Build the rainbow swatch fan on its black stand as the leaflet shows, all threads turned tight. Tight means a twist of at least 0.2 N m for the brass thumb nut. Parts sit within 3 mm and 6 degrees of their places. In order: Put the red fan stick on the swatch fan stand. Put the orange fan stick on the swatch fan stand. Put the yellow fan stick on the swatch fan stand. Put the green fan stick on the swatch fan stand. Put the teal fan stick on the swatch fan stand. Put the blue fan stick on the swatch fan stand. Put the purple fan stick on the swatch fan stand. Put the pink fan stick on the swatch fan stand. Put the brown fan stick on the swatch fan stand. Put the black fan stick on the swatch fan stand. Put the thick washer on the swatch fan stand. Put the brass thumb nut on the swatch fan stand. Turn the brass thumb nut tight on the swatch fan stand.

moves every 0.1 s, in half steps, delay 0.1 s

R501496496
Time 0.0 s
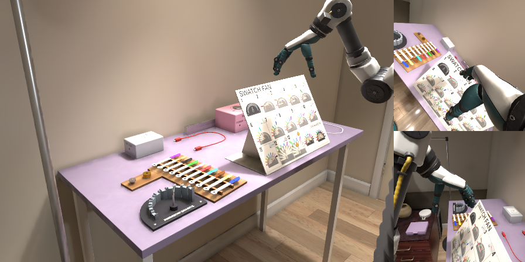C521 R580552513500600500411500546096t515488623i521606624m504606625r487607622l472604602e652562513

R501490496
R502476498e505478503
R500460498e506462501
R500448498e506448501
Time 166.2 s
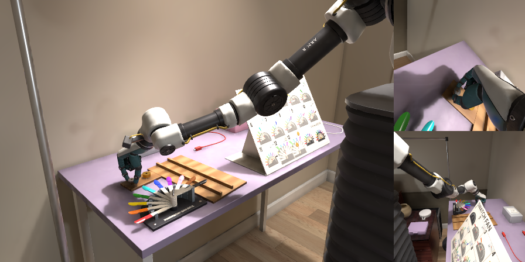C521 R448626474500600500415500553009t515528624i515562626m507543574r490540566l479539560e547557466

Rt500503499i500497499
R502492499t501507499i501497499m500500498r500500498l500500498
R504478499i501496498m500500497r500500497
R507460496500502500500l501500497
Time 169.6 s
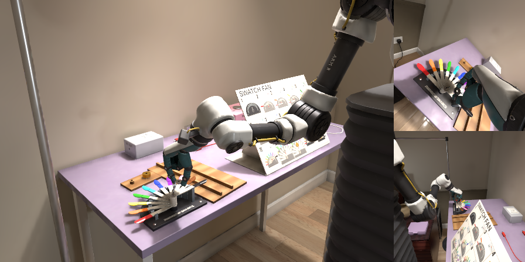C521 R486611440500600500416500555008t515529624i515561625m507544569r490541561l479540555e577576462

R485506475
R490504486
R498504499
R501504504
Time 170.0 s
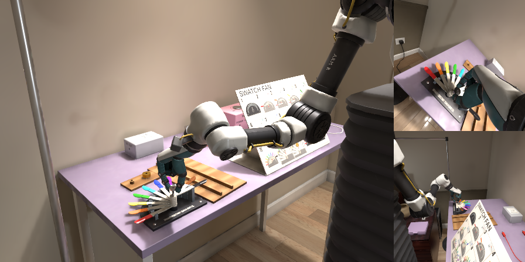C521 R483612436500600500416500555008t515529624i515561625m507544569r490541561l479540555e576576458

R502504506
R501502504
R501502502
R502502501
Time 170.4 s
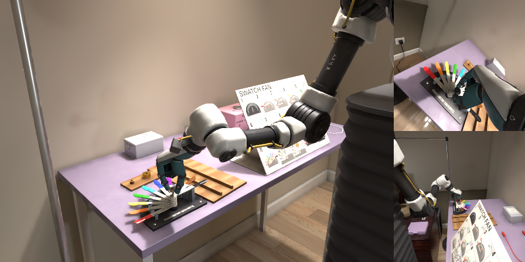C521 R483614437500600500416500555008t515529624i515561625m507544569r490541561l479540555e576576459

hold
R502502499
R501502498
R501508498
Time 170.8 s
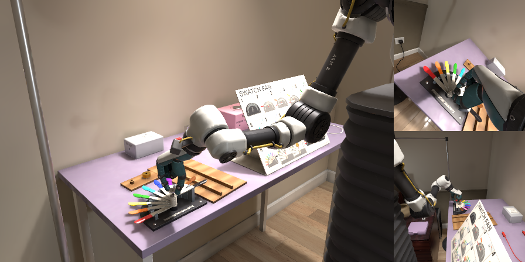C521 R483615438500600500416500555008t515529624i515561625m507544569r490541561l479540555e576576459

R502510499
R502512499
R502510499
R502506499
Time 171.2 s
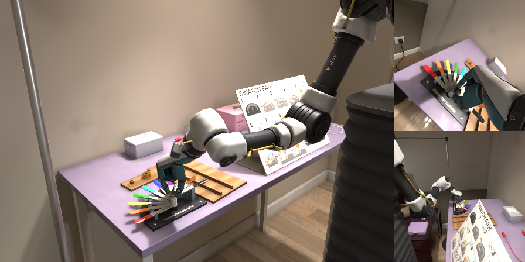C521 R483617438500600500416500555008t515529624i515561625m507544569r490541561l479540555e576576459

R502504499
hold
hold
hold
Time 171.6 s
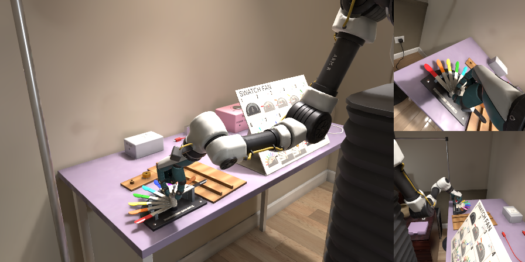C521 R483618438500600500416500555009t515529624i516561626m507544569r490541561l479540555e576576459

Rt500502500i501498500
Rt500499500i500499500
Rt500498500i500502500
Rt500496500i499504500
Rt500494500i499509500m500500501r500500501l500500501
Rt500496500m500500502r500500502l500499502
Rt500498500i500505500m500499503l500499503
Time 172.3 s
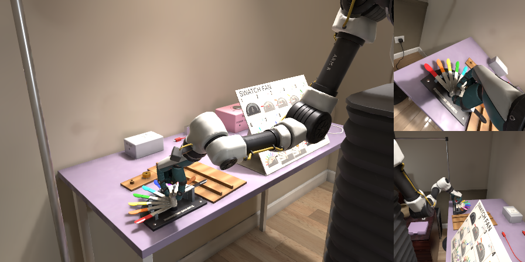C521 R483618438500600500416500555016t515524624i515567626m507544569r490541561l478540556e576576459

Rm500499503r500500502
R501484498t500501500m500500502r500500502
R501464498m500500502r500500502l501500502
R501452498m499501502r500500502
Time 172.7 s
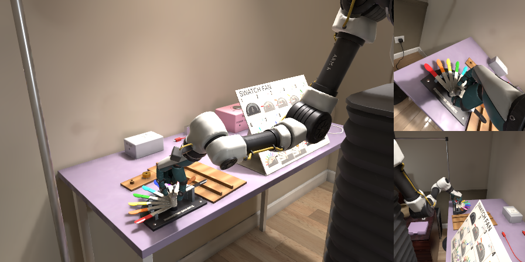C521 R483617437500600500416500555018t515523624i515570626m507543573r490541564l478539558e576576459

R502452499
R502466499
R502480499
hold
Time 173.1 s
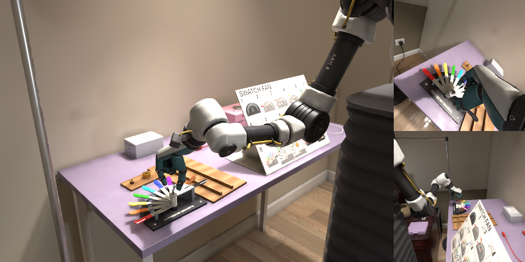C521 R483609437500600500416500555018t515524624i515570626m506543574r490541566l479539560e575575459

hold
R502498499
hold
Rt500496501i500505501m500500504
Rt500485502i501516502m499505523
Rt500473501i504527501m499528544
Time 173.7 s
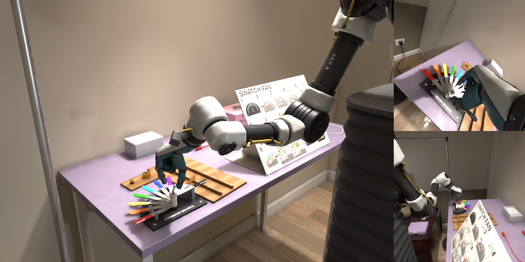C521 R483609437500600500416500555025t515519625i516576627m505543581r490541566l479539560e575575459

Rt501472499i505525499m500552545
Rt501478497i503518497m501552528
Rt500488497i505510497m501536509
Rm501519500
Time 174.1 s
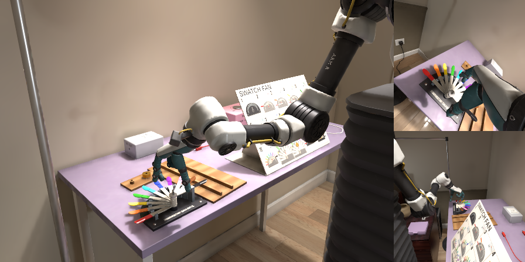C521 R483609437500600500416500555095t515490624i521602625m506597626r490541566l479539560e575575459

hold
R501496502t500506501i501496500m500494499
R492492515502498501500t500511501i500490500m500488500
R480486534505494503500t500514501m500488500
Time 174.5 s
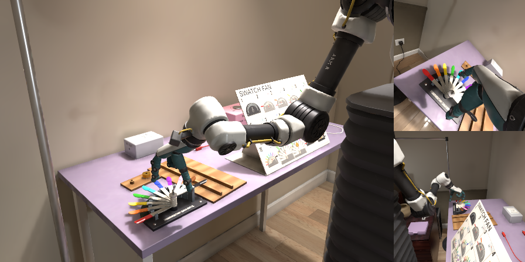C521 R482609438500600501416500554089t515494624i523597627m506598625r490541566l479539560e574575460

R464484559507492504500t500513500m500488500
R452486581507490504500t500512500i501493499m500488500
R443498602506492500500t500512500i501489500m500488500
R436512617505496495500t500513500i500488500m500488500
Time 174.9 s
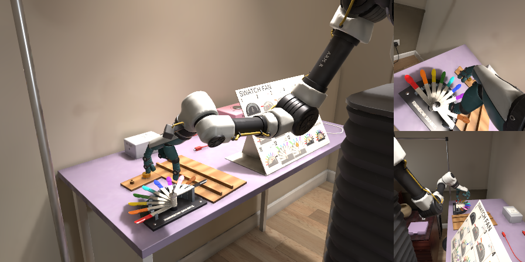C521 R473608453498600505413496549061t515509624i524587625m506583625r490541566l479539560e568571473

R435526621500500494500t500511500i500488500m500489500
R439534618497504497500t500508500i500490500m500495500
R452536600494506502500t500502500i500495500m500496500
R466534580493508504500t500502500i500497500
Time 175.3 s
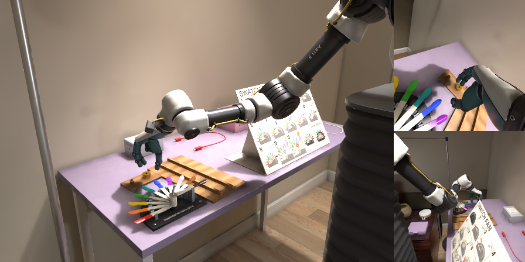C521 R461615476502600504414500550039t515520624i524574626m506574625r490541566l479539560e560564484

R479532553493506504500t500503499i500497499m500496499l500500499
R489526528495504503500t500501500i500499500m500499500l500499500
R498514509l500499500
Rl500500501
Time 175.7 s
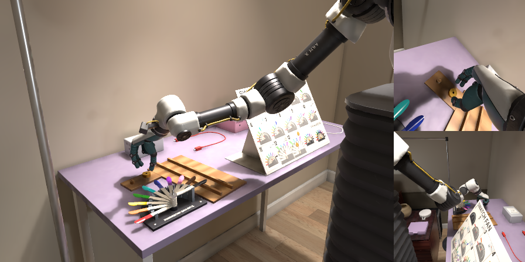C521 R457620484500600500415500553036t515521624i524573625m506572625r490541566l479539560e558562485

Rm500501500
Rl500501500
R502498499
hold
hold
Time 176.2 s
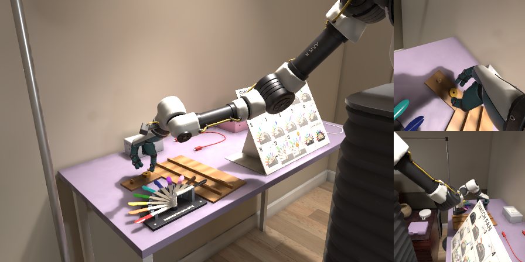C521 R457620484500600500415500553037t515521624i524573626m506573625r490541566l479539560e558562485

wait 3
R502494499
hold
hold
R504496499
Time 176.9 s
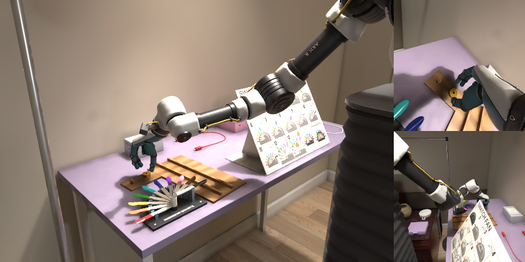C521 R457620484500600500415500553037t515521624i524573626m506573625r490541566l479539560e558562485

hold
hold
R502508499
R502520499
R503526497
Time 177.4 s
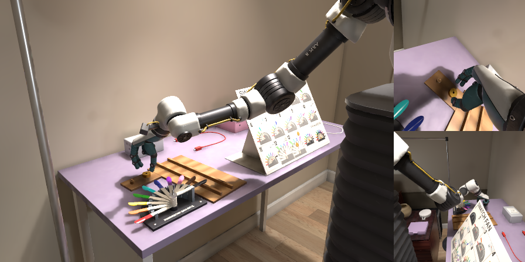C521 R458622484500600500415500553037t515521624i524573626m506573625r490541566l479539560e558562484

R501522498
R501512498
R502506499
hold
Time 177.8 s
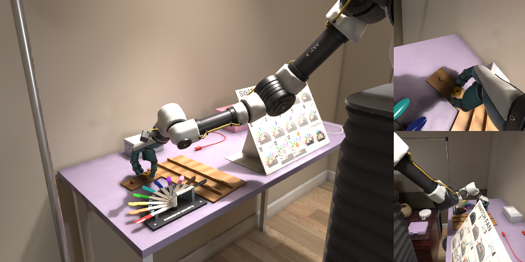C521 R457626484500600500415500553037t515521624i524573626m506573625r490541566l479539560e558563482

hold
hold
Rt500505500i500495500m500495500
hold
Rt500505500i500494500
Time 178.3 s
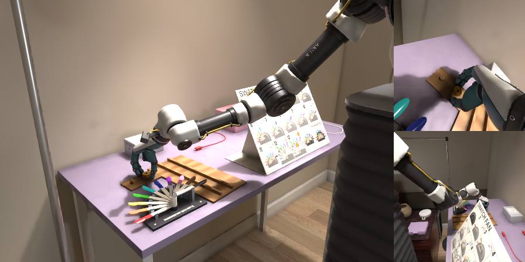C521 R457626484500600500415500553033t515523624i524571626m506570625r490541566l479539560e558563482

Rt500505500i500494500m500495500
Ri500494500m500495500
Rt500505500i500494500m500495500
Rt499500500i500499500m500498500
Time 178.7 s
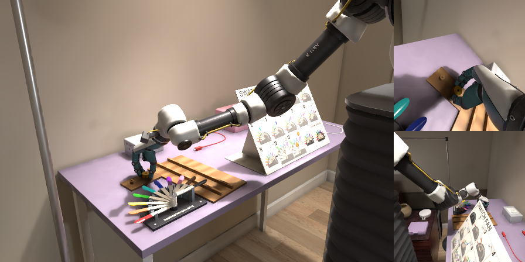C521 R457626484500600500415500553022t515527625i524564626m506565625r490541566l479539560e558563482

Rt500505499i499498499m500499499
Rt501509497i499496498m500497498r500500498l500500498
Rt501513496i499494498m500496498r500500497l501500497
R502492499m500495498
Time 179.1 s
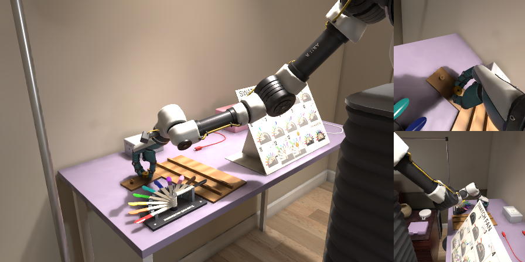C521 R457626484500600500415500553020t515529624i524563625m506564625r490541564l478539558e558563482

R503476497500498500500t501511497r500500497l501501497
R503460495500492500500i499493498r500500497
R506454484499472498500l500500498
R507454473499452496500r500500497l500500498
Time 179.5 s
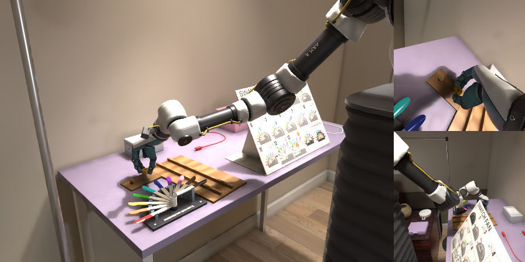C521 R458621483500600500412500547019t515529624i524563625m506564625r490541561l479540555e559562487

R509458462497436495500
R509460458497428495500r500501497l500501498
R513468457499426496500
R515474455501426496500l500501498
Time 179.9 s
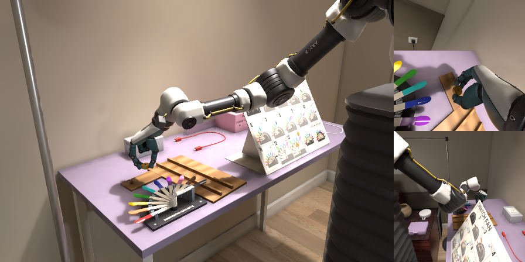C521 R460614475504600500400504503019t515529624i524563625m506564625r490541558l479541553e560558496

R519480454501424496500r499501498
R519484454501424498500
R520488453501426498500
R522492451503426497500
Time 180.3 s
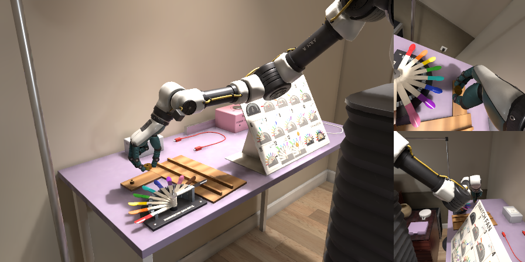C521 R463612466505600504411506454019t515529624i524563625m506564625r490542556l478541551e559555499

R522492453504426499500
R524494452502426499500
R524494452500426500500
R524496452501426502500
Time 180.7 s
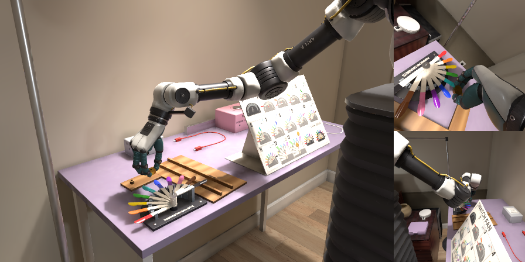C521 R467611457502600508445508417019t515529624i524563625m506564625r490542556l478541551e555554495

R524494452501424502500
R524494452500426500500
R524490452498426499500
R524490450496426499500
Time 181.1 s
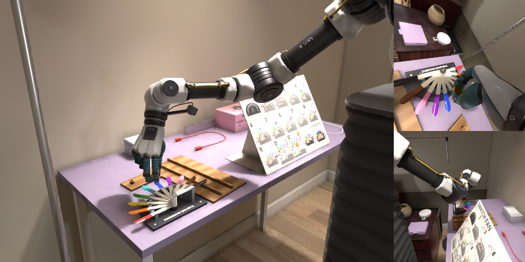C521 R472611448497600508492507401019t515529624i524563625m506564625r490542556l478541551e549554486

R522488451496426499500
R520488453495428497500
R517486456497432495500
R516486458496440493500
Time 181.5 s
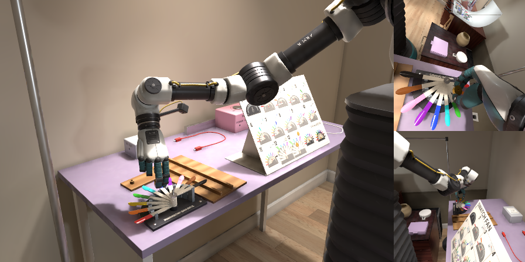C521 R475609439497600503540504408019t515529624i524563625m506564625r490542556l478541551e541550469

R513486465496454493500
R511488478498468494500
R508492492499482498500
hold
